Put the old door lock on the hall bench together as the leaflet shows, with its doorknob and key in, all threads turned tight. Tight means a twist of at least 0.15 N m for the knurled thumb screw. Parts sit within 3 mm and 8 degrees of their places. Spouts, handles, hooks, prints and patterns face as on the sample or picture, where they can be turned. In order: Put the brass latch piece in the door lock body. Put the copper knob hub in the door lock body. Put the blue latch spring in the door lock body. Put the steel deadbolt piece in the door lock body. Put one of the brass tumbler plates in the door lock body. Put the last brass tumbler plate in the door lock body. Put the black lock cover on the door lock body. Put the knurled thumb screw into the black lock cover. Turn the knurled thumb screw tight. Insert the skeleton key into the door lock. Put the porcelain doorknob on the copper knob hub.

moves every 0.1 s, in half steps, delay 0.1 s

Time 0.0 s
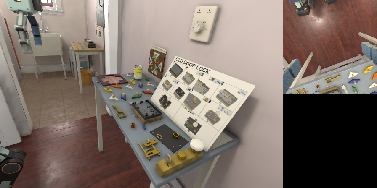C528 R399537392499600500466500594138e328436352

hold
B503499500
B511495500
B523490500
B534486500
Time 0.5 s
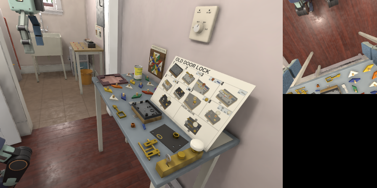C528 R402537392500600500466500594138e330436352

B543482500
B550479500
B555476500
B558475499
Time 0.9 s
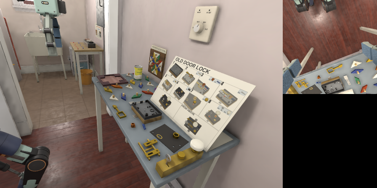C528 R420537391499600500466500594138e349436351

B558475499
B557476500
B552478500
B545480500
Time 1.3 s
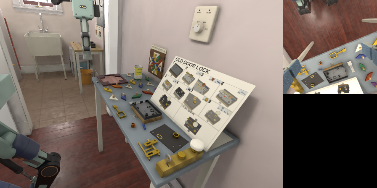C528 R449537390499600500466500594138e377436350

B537484500
B529488500
B518493500
B507497500
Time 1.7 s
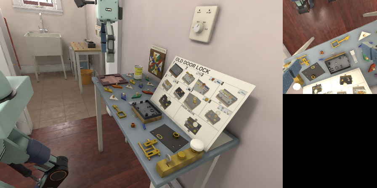C528 R469537388499600500466500594138e396436349

hold
hold
hold
hold
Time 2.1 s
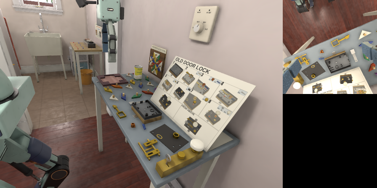C528 R469537388499600500466500594138e398436349

R502518506500484500460
R505538514500464500460
R507562526500442500460
R509578532500424500460
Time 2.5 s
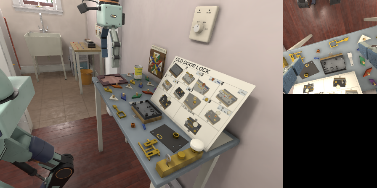C528 R470541390499600500454500589129e400436350

R508588533500416500460
R509590535502414499460
R509590535502412499460
R511590533502414499460
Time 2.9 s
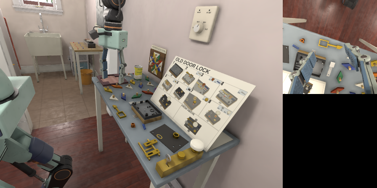C528 R472562398499600499408499539066e411439358

R511590533502414499463
R509586532502416499500
R508580530502422499500
R508572527502430499500
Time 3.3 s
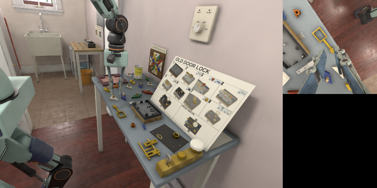C528 R473579404499600499402499483021e426446367

R506552519502452499500
R504534510502472499500
R501514504
R498504501500498500500
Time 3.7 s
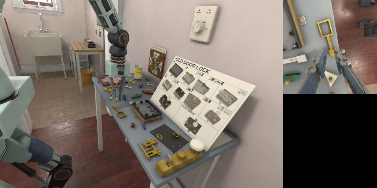C528 R475592408499600500416499446022e436452371

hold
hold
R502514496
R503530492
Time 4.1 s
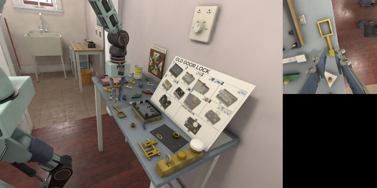C528 R475592409499600500416499446022e436452371

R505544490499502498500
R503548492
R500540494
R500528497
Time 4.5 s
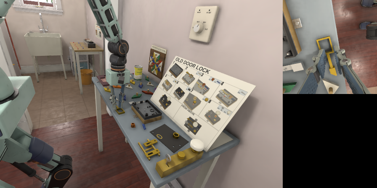C528 R475601407500600499416499446021e440457374

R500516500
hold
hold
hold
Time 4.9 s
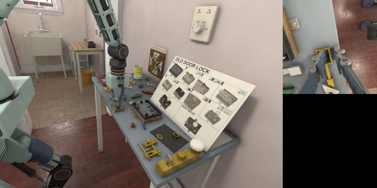C528 R475605407500600499416499446022e442459376

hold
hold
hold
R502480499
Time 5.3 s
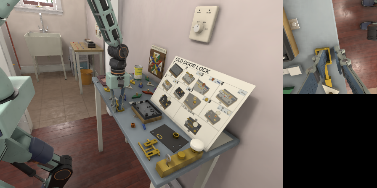C528 R475605407500600499416499446022e442459376

R502462499
R499458498
R497466500
R500480500
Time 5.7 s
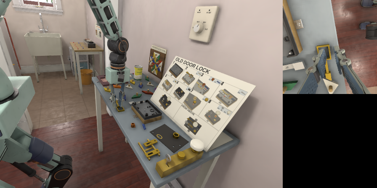C528 R475598406500600499416499446021e439455373

hold
hold
hold
R498502515500504500500
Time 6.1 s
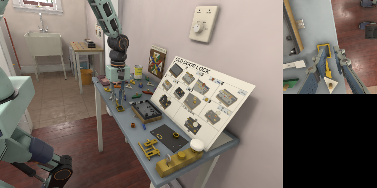C528 R475596406500600499416499446022e438454372

R495506531501508502500
R493508546501512502500
R495512552500514500500
R496520546500512500500
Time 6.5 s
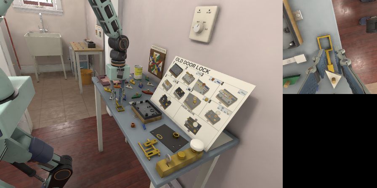C528 R474597414499600500412499452022e438456375

R495530534500508500500
R497530518502504499500
R500524506
R500512500
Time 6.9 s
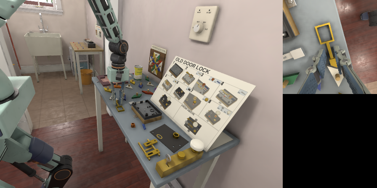C528 R474603420499600499410499457022e440461382

hold
hold
R500500500500500500479
hold
hold
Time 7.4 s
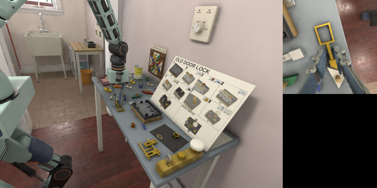C528 R473604420499600500410499457021e441461383

hold
hold
hold
hold
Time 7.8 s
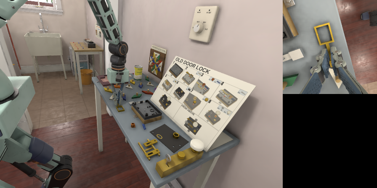C528 R473604420499600500410499457006e441461383

hold
R500480500
R502462499
R503450497
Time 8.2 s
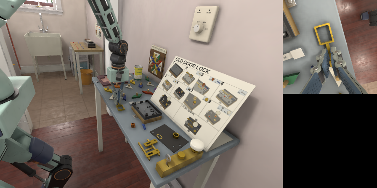C528 R474602420500600500410500457006e440461382

R510448499
R529458496
R550474491
R574488488500498500500
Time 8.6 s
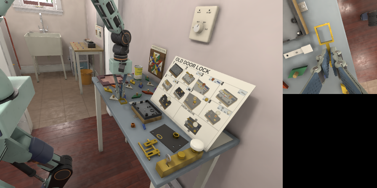C528 R478592419499600500410499457006e437456378

R590494488500496500500
R597498487500496500500
R597500487499496498500
R589502486500496497500e537536500
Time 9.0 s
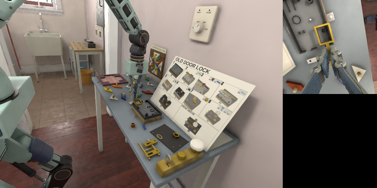C528 R498591417498600499411498455006e446462375

R573502489
R549502492
R529504496
R510502499500498500500
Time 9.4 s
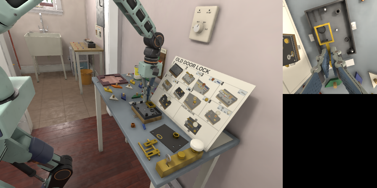C528 R511592415499600500412499453006e453469375

R503500500
hold
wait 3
R502506499
R503514500
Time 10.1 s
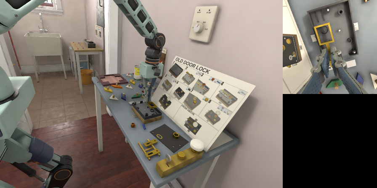C528 R512592415499600500412499453006e454470374

R503520500
R500522500499500498500
R500520500
R500518500
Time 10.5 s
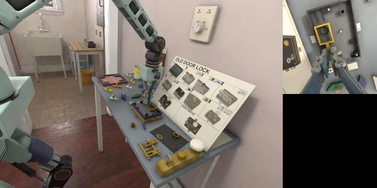C528 R513596414499600500412499453006e456472375

R498510501
hold
R500500503
hold
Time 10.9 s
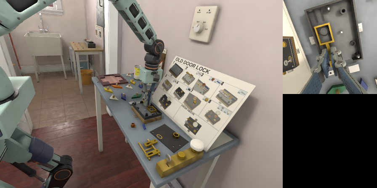C528 R513598415500600499412499453006e456473376

hold
R498502501502500499510
R500502500502500499505
R500502500
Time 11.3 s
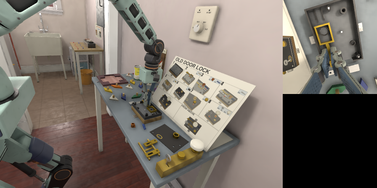C528 R513598415500600500412500452006e456473376

hold
hold
hold
R500482500
R499466498
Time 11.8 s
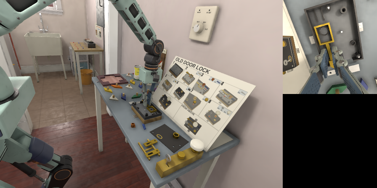C528 R513598415500600500412500452011e456473376

R495458491500502500500
R491464481498506501500
R484478464498510501500
R475496447500512500500
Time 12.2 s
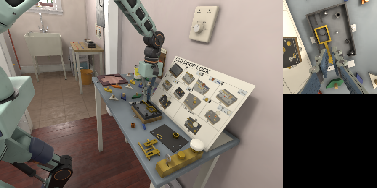C528 R512591413500600500411500454011e453468374

R468504430501516502500
R462504417501520502500
R459504414500520500500
R460506418498520501500
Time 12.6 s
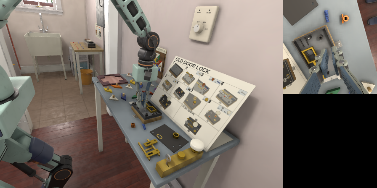C528 R505591398500600500406500465011e448460366

R466512428498518501500
R474516443498514501500
R483518462498510501500
R491516481
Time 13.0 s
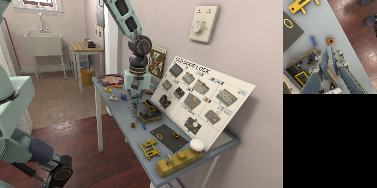C528 R497593381500600500402500479011e445455360

R495512491
hold
hold
hold
R503506497500502500515
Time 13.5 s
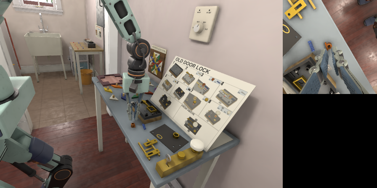C528 R496595380499600500402499480011e445456360

R503512495500506500500
R502518493500506500500
R500522494500504500500
R500526494500504500500
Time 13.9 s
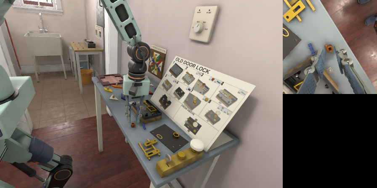C528 R496598379499600500401499484026e447457360

R500524497
R500514500
R500504500
hold
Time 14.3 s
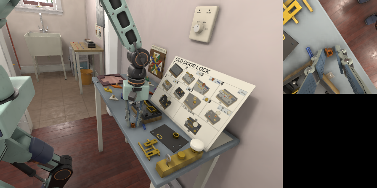C528 R496602378499600500401499485026e449460360

hold
R500498500500496500500
R500498500500492500500
hold
hold
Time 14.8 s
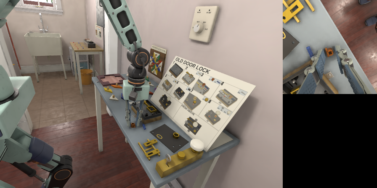C528 R496602378499600500402499482026e449459360

R500500500500500500474
hold
hold
hold
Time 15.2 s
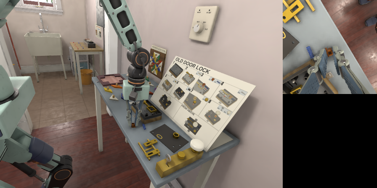C528 R496602378499600500402499481015e449459360

hold
hold
hold
hold
R501480502
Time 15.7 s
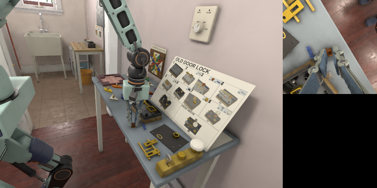C528 R496602378499600500402499481014e449459360

R504462505500504500500
R510452515500520500500
R521452527500538500500
R528460532501548502500
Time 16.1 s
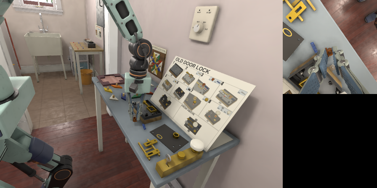C528 R498594380500600500400500492014e446456360

R533470538500554500500
R538486544500562500500e505518546
R545498551500574500500
R549504556500582500500
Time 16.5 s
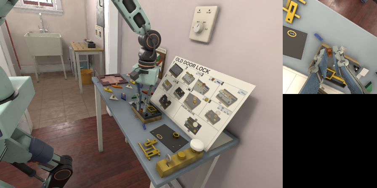C528 R506588389499600500407499537014e445458367

R549504556500582500500
R543502552502574499500
R536504541502560499500
R522510526502538499500
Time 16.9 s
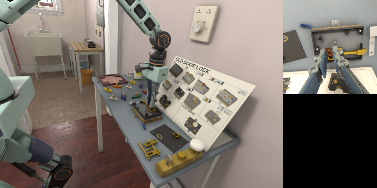C528 R515589400499600500438500578014e449466378

R512518514500520500500
R504514505
hold
hold
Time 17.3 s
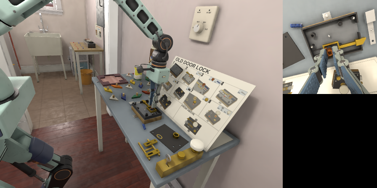C528 R519592403499600500454500589014e451471382

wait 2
R502500499
R502502499499502498500
R502510499
R500516500
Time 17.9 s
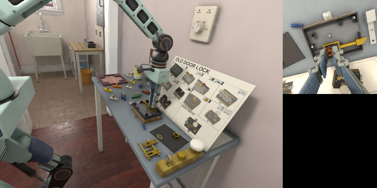C528 R519592403499600500454500589014e451471382

R500518500
R500516500
hold
hold
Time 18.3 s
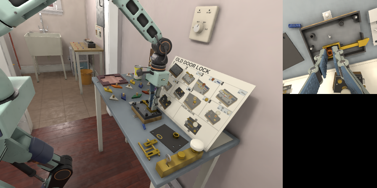C528 R519596403499600499455501589014e452472383

R500500500
hold
R500500500500500500510
R500500500500500500506
hold
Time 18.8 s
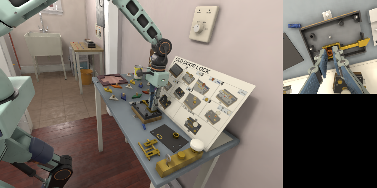C528 R519596403500600499455500589018e452473383

hold
hold
hold
R500482500500498500500
R497466497500494500500
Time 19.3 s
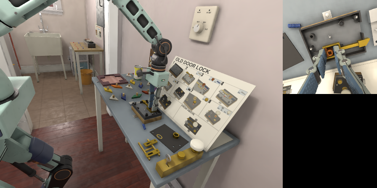C528 R519596403500600499455500589021e452473383

R495468488504482502500
R492484478507466502500
R487496467511446501500
R481502460514432498500
